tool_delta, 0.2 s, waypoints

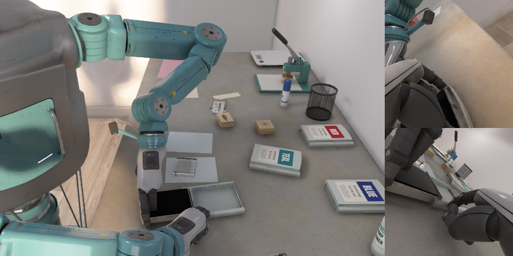R 6 577 461, 21 93 29, 56 -36 75, 0, tips 33 78 95, 29 110 121, 5 40 64. L -105 561 546, -9 100 -1, -17 0 98, 53, tips 16 -1 125, 15 -94 126, 6 -44 69. Camera 575, 0 54 84, 100 0 0

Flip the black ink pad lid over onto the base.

R500498503502500500500t500500500i500494503m500500500 L500504500500500505485t500494500i500502500m500500498
